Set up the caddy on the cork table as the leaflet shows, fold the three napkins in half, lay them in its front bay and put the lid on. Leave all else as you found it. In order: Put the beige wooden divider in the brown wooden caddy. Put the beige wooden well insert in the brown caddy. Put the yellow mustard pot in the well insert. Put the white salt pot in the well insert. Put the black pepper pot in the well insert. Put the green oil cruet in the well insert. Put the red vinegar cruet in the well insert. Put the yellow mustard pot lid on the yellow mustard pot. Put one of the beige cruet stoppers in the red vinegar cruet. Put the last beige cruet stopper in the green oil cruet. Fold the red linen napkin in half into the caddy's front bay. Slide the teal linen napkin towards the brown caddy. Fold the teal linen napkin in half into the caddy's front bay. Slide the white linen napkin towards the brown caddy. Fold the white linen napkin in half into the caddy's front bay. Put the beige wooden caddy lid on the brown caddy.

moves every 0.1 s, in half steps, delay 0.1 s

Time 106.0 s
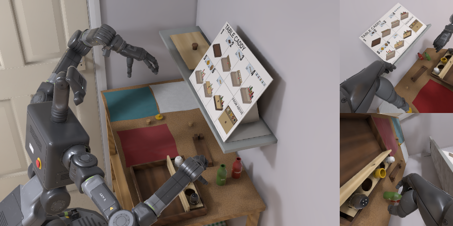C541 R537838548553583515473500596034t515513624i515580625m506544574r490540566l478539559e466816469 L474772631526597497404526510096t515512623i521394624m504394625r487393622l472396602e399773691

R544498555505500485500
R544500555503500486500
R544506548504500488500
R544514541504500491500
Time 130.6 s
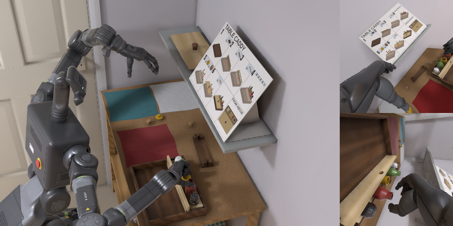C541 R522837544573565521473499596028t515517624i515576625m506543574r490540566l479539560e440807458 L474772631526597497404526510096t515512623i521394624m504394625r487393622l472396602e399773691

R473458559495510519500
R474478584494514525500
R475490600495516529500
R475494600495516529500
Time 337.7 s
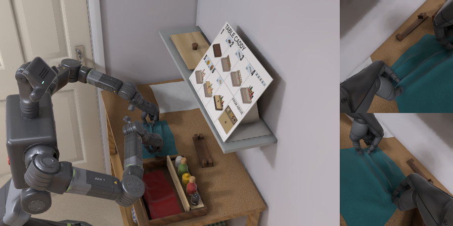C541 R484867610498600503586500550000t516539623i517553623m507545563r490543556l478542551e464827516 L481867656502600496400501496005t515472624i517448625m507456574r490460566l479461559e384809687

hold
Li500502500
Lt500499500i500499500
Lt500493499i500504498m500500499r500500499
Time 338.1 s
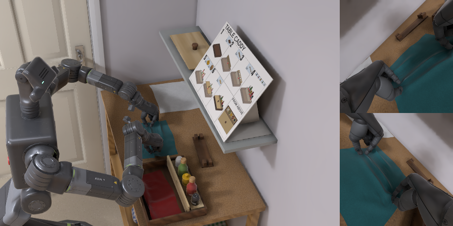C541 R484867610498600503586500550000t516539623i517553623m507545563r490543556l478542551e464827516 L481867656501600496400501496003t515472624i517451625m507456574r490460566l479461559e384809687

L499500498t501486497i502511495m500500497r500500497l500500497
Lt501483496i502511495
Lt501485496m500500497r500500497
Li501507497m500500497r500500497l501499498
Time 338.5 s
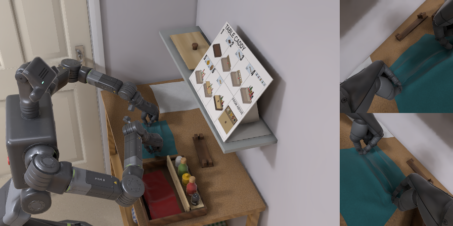C541 R484867610498600503586500550000t516539623i517553623m507545563r490543556l478542551e464827516 L481867656501600496400501496000t515468624i519459622m507456571r490460563l479461557e384809687

Lm500500497r500500497l501499498
Lt502484496i501508496m500500497r500500497l500499498
L499498498m500500497r500500497l500500498
Lm500500497l500500498
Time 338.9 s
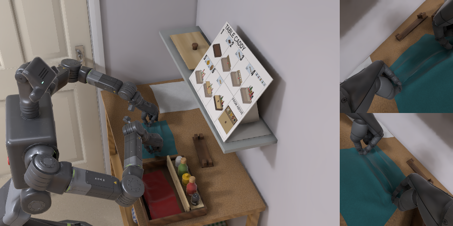C541 R484867610498600503586500550000t516539623i517553623m507545563r490543556l478542551e464827516 L481867656501600496400501496000t514467624i519458622m507456568r490460560l479460554e384809687

Lm500500497r500499498l500499498
Lt502485495m500500497l500499498
Lm500499498r499499498
R499496498 L499496498t502487496i501507496r499500499
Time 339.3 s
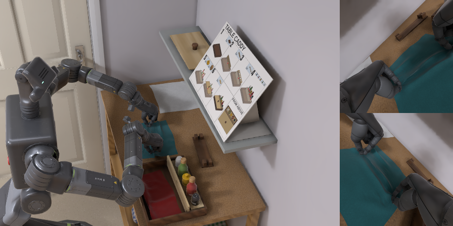C541 R484867610498600503586500550000t516539623i517553623m507545563r490543556l478542551e464827516 L481867656501600496400501496000t514466624i518457623m507456564r491459557l479459552e384809687

R501494497 L499492498t502495499i499495501m500500504r500501502l501501502
R502490499 L498486497t501506500i497480503m500501509r500501506l500501503
R502486499 L495482496t501512500i497475502m500500508l500501505
R503482501 L494480494t501512501i497480501m499500506l500501503
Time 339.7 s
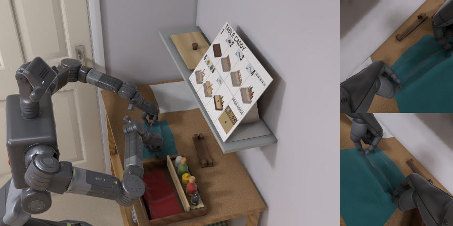C541 R485866610498600503586500550000t516539623i517553623m507545563r490543556l478542551e465826516 L481865656501600496400501496006t515470624i517440625m507456571r490460562l478460555e383808687

R503480501 L492480495501500502500r500500502
R504480500 L495480496m500500502r500500502l500500502
R507478500 L495480496m500500501r500500502l500500502
R507476500 L495482496r500500502
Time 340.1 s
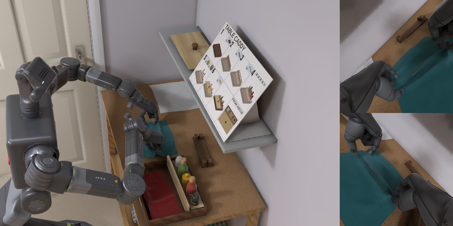C541 R486863610498600503586500550000t516539623i517553623m507545563r490543556l478542551e465824517 L480862655501600496400500496019t515477625i515430625m506456574r490460564l478460558e383807687

R506474501 L495482496r500500502l500500501
R503476501 L495484496l501500501
R503480501 L495486496
R504482500
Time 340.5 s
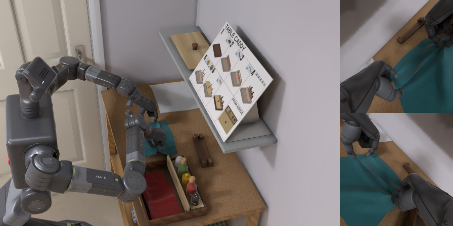C541 R487858611498600503586500550000t516539623i517553623m507545563r490543556l478542551e466822518 L479859655500600496400500496019t515477625i515430625m506456574r490460566l479460559e382806688

R504486500 L498494497
R502490499
hold
hold
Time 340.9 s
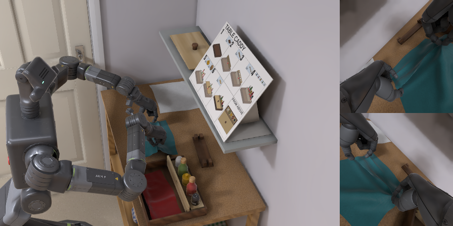C541 R488857611498600503586500550000t516539623i517553623m507545563r490543556l478542551e467822518 L479859655500600496400500496019t515477625i515430625m506456574r490460566l479460559e382806688

hold
L502500499501500502500t500504500i500495500
L503504498500500504500
L508508497500500504500
L511512498500500507500
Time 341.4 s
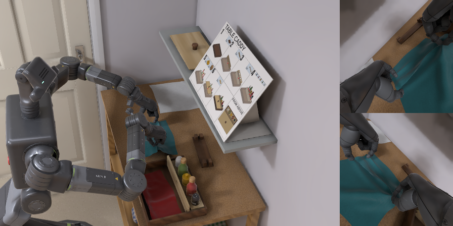C541 R488857611498600503586500550000t516539623i517553623m507545563r490543556l478542551e467822518 L480860655498600496400498496025t515480625i515426625m506456574r490460566l479460559e384806687

L511514498500500507500
L510514496500500507500
L506514499
L506514499501500502500
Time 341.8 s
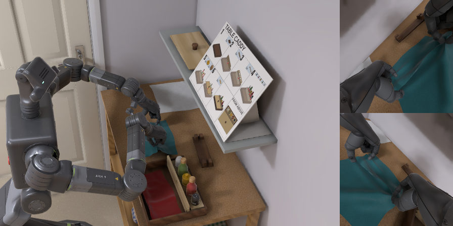C541 R488857611498600503586500550000t516539623i517553623m507545563r490543556l478542551e467822518 L482863655494600496400494496025t515481625i515425625m506456574r490460566l479460559e387808686

L502514499501500502500
L501512497
L499508498
L499504498
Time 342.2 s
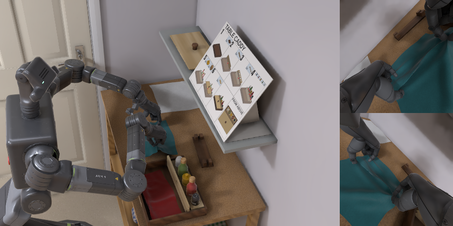C541 R488857611498600503586500550000t516539623i517553623m507545563r490543556l478542551e467822518 L482866655493600496400493496025t515481625i515425625m506456574r490460566l479460559e388808685

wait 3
L499500498
hold
L498502497
Li499500500
L499502498
L504500500
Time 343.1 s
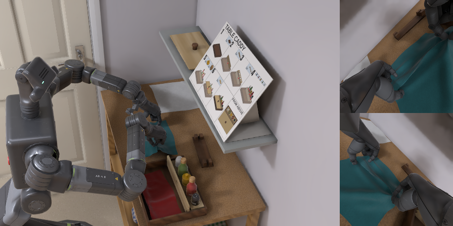C541 R488857611498600503586500550000t516539623i517553623m507545563r490543556l478542551e467822518 L482866655494600496400494496025t515481625i515426625m506456574r490460566l479460559e388809685

L508500502
L511500503
L511500503
L508500502i500496501
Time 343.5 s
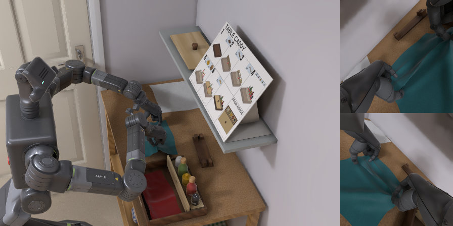C541 R488857611498600503586500550000t516539623i517553623m507545563r490543556l478542551e467822518 L484866655493600496400493496023t515481625i515429625m506456574r490460566l479460559e390809685

L506500501
Li499494501
Li499493501
Li499492501
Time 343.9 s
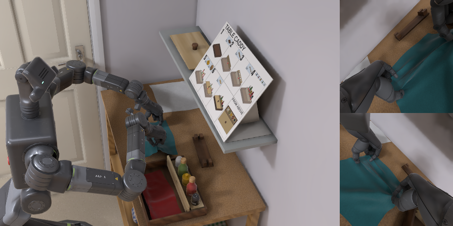C541 R488857611498600503586500550000t516539623i517553623m507545563r490543556l478542551e467822518 L485866656494600496400493496024t515481625i515428625m506456574r490460566l479460559e390809684

L499500498i499492501
Li499491501
L499496498
L499494498500500500500i499491500
L497494495501500497500i499493500
L493494493501500494500
L488496489500500493500i500504500
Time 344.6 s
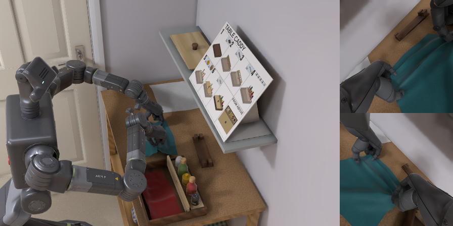C541 R488857611498600503586500550000t516539623i517553623m507545563r490543556l478542551e467822518 L485866655494600496400494496028t515481625i514419626m506456574r490460566l479460559e389809685

L488496489499500491500i501506500
L491500489500500493500
L493502493501500494500
hold
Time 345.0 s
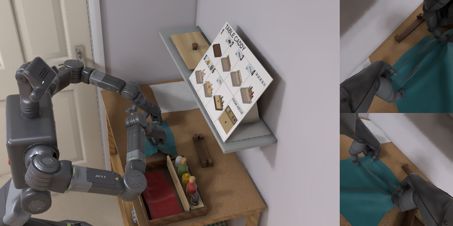C541 R488857611498600503586500550000t516539623i517553623m507545563r490543556l478542551e467822518 L483866654499600496400499496026t515481625i515424626m506456574r490460566l479460559e387810685

L498500497
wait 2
Lt500495500i500506500
L499498498
Lt500495500i500506500
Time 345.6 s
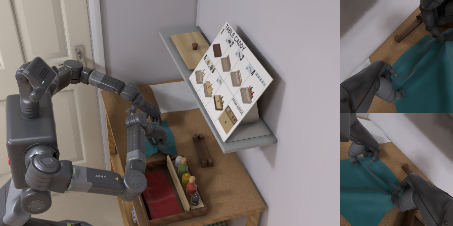C541 R488857611498600503586500550000t516539623i517553623m507545563r490543556l478542551e467822518 L483866653500600497400500496024t515480625i515426626m506456574r490460566l479460559e386810685

Lt500495500i500507500
Lt500496500i500507500
Lt500495500i500507500
Lt499495500i500508500
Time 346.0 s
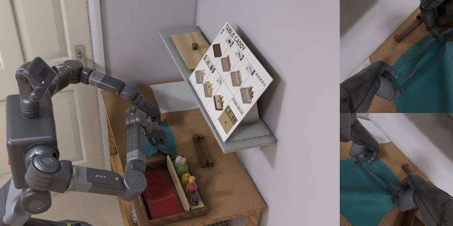C541 R488857611498600503586500550000t516539623i517553623m507545563r490543556l478542551e467822518 L483866653500600497400500496013t515473625i516435626m506456574r490460566l479460559e386810685

Lt499495500i500507500
Lt500495500i501508499
Lt500495500i501509499
Lt500495500i501507499
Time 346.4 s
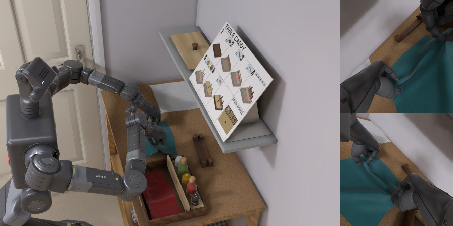C541 R488857611498600503586500550000t516539623i517553623m507545563r490543556l478542551e467822518 L483866653500600497400500496002t515467625i516444626m506456574r490460566l479460559e386810685

Lt500494500i501506499
Lt500494499i501506498
Lt500494500
Lt500493500
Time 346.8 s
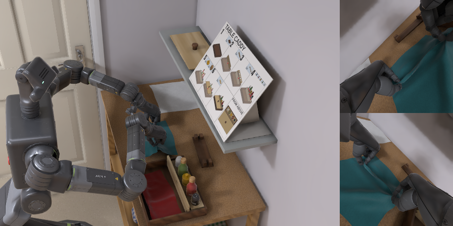C541 R488857611498600503586500550000t516539623i517553623m507545563r490543556l478542551e467822518 L483866653500600497400500496000t515463625i517448626m506456574r490460566l479460559e386810685

Lt500495498
Lt501490496i502509497m500500498r500499498l500500499
Lt501488495i502512496m500500497r500500497l500500497
Lm500500497r500500497
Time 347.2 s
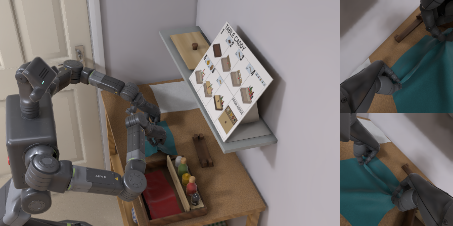C541 R488857611498600503586500550000t516539623i517553623m507545563r490543556l478542551e467822518 L483866653500600497400500496000t515463625i517448626m506456573r490460565l479460558e386810685

Lm500500497r500500497
Lm500500497r500500497l501499498
Lm500500497r500500497l501499498
Lm500500497r500500497l500499498
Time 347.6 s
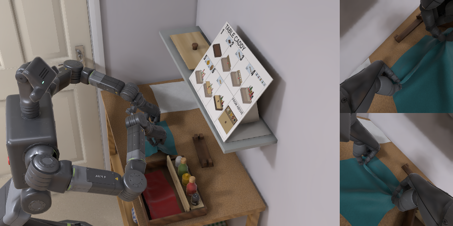C541 R488857611498600503586500550000t516539623i517553623m507545563r490543556l478542551e467822518 L483866653500600497400500496000t515463625i517449625m506456569r490460561l479460555e386810685

Lm500500497r500500497l500500498
Lm500500497l500500498
Lm500500497r500499498l500499498
hold
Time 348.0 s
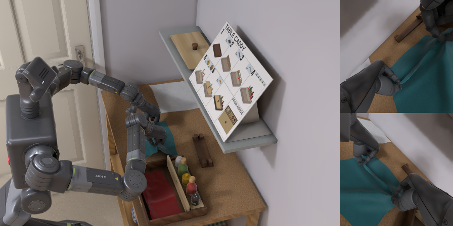C541 R488857611498600503586500550000t516539623i517553623m507545563r490543556l478542551e467822518 L483866653500600497400500496000t515463625i517449625m506456566r490460558l479459553e386810685

Lm500499498r500499499l500499499
Lr499499499
Ll500500499
Lr500499499
Lr500498499
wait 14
L499496498t501490497i501507498m500500501r500500501l500500501
L499492498t500502499i499493501m500501505r500501502l500500503
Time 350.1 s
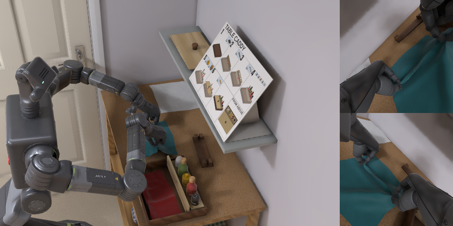C541 R488857611498600503586500550000t516539623i517553623m507545563r490543556l478542551e467822518 L483866653500600497400500496000t515464625i517449625m506455563r490457556l478458551e386810685

L499490498t500516500i498478501m500502508r500501505l501502506
L498490497t500520499i498470500m500500506r500502505l501502507
L498490497t500518499i499478498m500500506
L498490497t500509499m500501504r500500502l501501503
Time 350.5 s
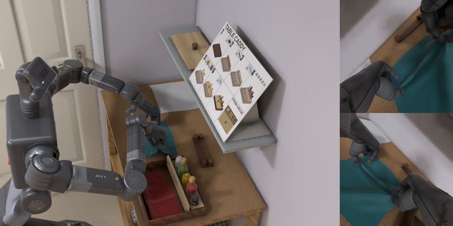C541 R488857611498600503586500550000t516539623i517553623m507545563r490543556l478542551e467822518 L483865653500600497400500496023t515479625i515427626m506456570r490459561l479460557e386809686

L496492498501500497500m500500503r500500502l500500501
Lr500500502l500500501
L493496497501500497500r500500502
L493496497r500500502
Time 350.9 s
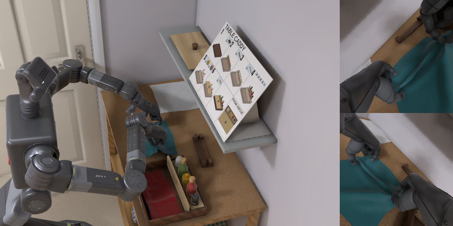C541 R488857611498600503586500550000t516539623i517553623m507545563r490543556l478542551e467822518 L482864653501600497400501496031t515485624i515421625m506456574r490459564l478461559e386809686

L493498497501500497500
L493498497500500496500r500501501
L493498497r500501501
L492496498501500497500
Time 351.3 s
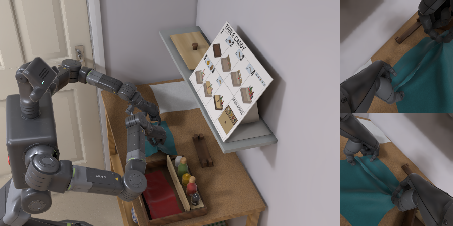C541 R488857611498600503586500550000t516539623i517553623m507545563r490543556l478542551e467822518 L481864653504600497400503496031t515485624i515421625m506456574r490460566l478461560e384809686

L493498497501500497500
L493498497
hold
L496498498
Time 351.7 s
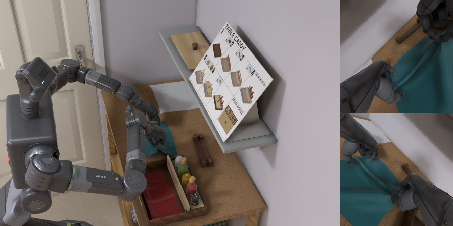C541 R488857611498600503586500550000t516539623i517553623m507545563r490543556l478542551e467822518 L480864653505600497400505496031t515485624i515421625m506456574r490460566l478461560e383809687

L498500497
L498502497
L499504498
L499504498
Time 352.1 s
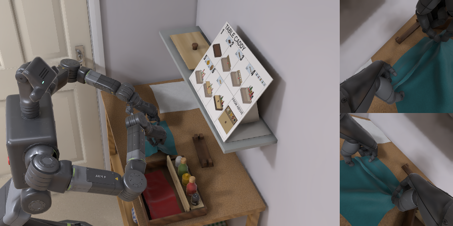C541 R488857611498600503586500550000t516539623i517553623m507545563r490543556l478542551e467822518 L480865653505600497400505496031t515485624i515421625m506456574r490460566l478461560e382809687

L499504498
L499502498
L499502498
hold
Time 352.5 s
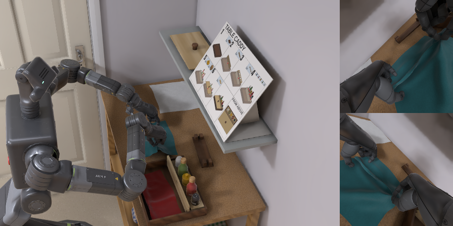C541 R488857611498600503586500550000t516539623i517553623m507545563r490543556l478542551e467822518 L480866653505600497400505496031t515485624i515421625m506456574r490460566l478461560e382810687

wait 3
L499500498
hold
L498502497
L501502497
L504502500t501500501
L508502502
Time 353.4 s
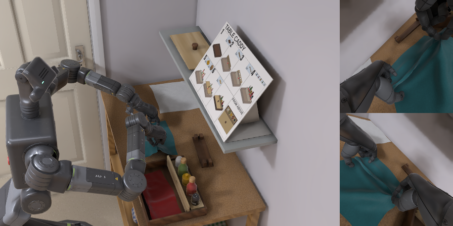C541 R488857611498600503586500550000t516539623i517553623m507545563r490543556l478542551e467822518 L481866653505600497400504496032t514485624i515421625m506456574r490460566l478461560e383810687

L511502503t501498501
L513502502
L515500502t500494500
L517500504501500497500t500492499
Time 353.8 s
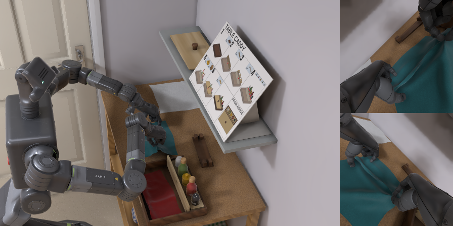C541 R488857611498600503586500550000t516539623i517553623m507545563r490543556l478542551e467822518 L483866654504600497400504496036t516490625i515421625m506456574r490460566l478461560e385810686

L517500504t499491499
L514500503t499492499
L510500501t499493499
L506500501
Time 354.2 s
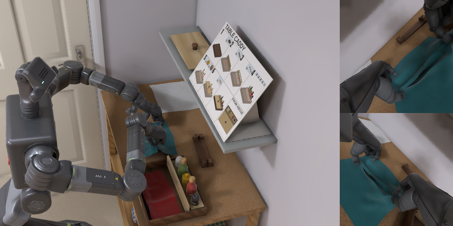C541 R488857611498600503586500550000t516539623i517553623m507545563r490543556l478542551e467822518 L486866655505600497400504496031t515484624i515421625m506456574r490460566l478461560e387811685

hold
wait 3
L499496498t500498500
L499492498
L495492496500500500500t499499500
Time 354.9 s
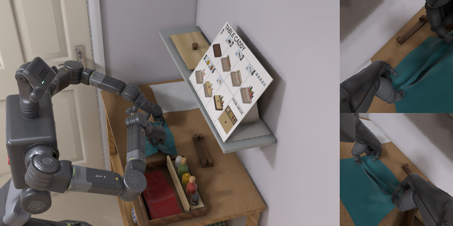C541 R488857611498600503586500550000t516539623i517553623m507545563r490543556l478542551e467822518 L486866655505600497400505496028t515482624i515421625m506456574r490460566l478461560e387811685

L490492495t500502500
L484496493501500502500t500503500
L482498494
L485500495499500503500
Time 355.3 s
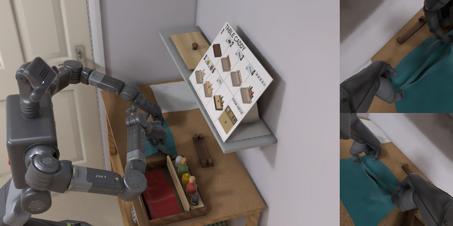C541 R488857611498600503586500550000t516539623i517553623m507545563r490543556l478542551e467822518 L484866654504600497400504496030t515483624i515421625m506456574r490460566l478461560e385810686

L488502496
hold
L496502498
hold
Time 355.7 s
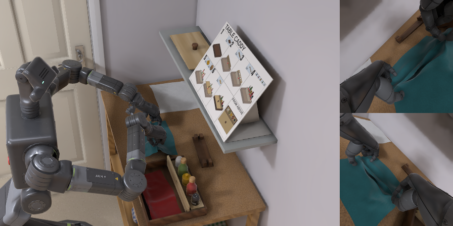C541 R488857611498600503586500550000t516539623i517553623m507545563r490543556l478542551e467822518 L483866654503600496400503496030t515484624i515421625m506456574r490460566l478461560e385810686

hold
hold
Lt500495500i500505500
hold
hold
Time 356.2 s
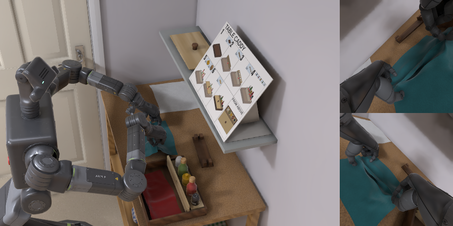C541 R488857611498600503586500550000t516539623i517553623m507545563r490543556l478542551e467822518 L482866654503600496400503496028t515483624i515424625m506456574r490460566l478461560e385810686

Lt500496500i500504500
hold
Lt500497500i500504500
Lt500496500i500504500
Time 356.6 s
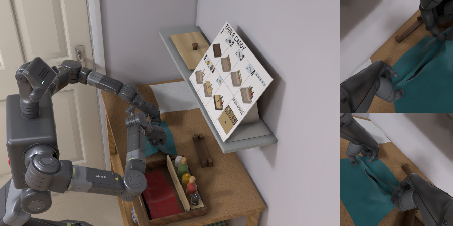C541 R488857611498600503586500550000t516539623i517553623m507545563r490543556l478542551e467822518 L482866654503600496400503496022t515479624i515428625m506456574r490460566l478461560e385810686

hold
Lt500496500i500504500
Lt500496500i500504500
Lt500496500
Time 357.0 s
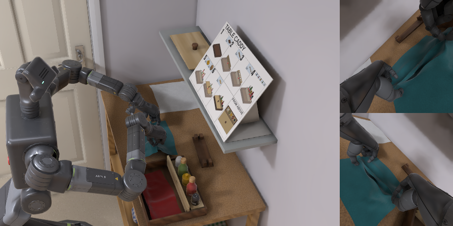C541 R488857611498600503586500550000t516539623i517553623m507545563r490543556l478542551e467822518 L482866654503600496400503496017t515476624i515433625m506456574r490460566l478461560e385810686

Lt500495500i500504500
Lt500495500i500504500
Lt500494500i500504500
Lt500495500i500504500
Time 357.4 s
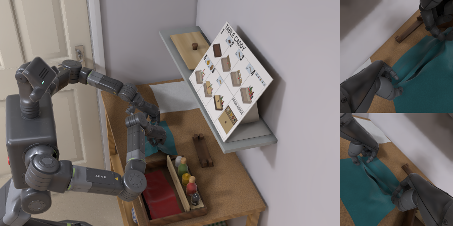C541 R488857611498600503586500550000t516539623i517553623m507545563r490543556l478542551e467822518 L482866654503600496400503496011t515473625i515437625m506456574r490460566l478461560e385810686

Lt500494499i500504500
Lt500494499i500504500
Lt500494499i501504500
Lt500496500i501504500
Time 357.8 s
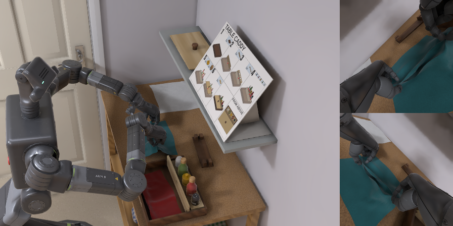C541 R488857611498600503586500550000t516539623i517553623m507545563r490543556l478542551e467822518 L483867654503600496400503496002t515466624i516442625m506456574r490460566l478461560e385810686

Lt500496500i501505500
Lt500497500
Lt500495500i500505500
Li500505499
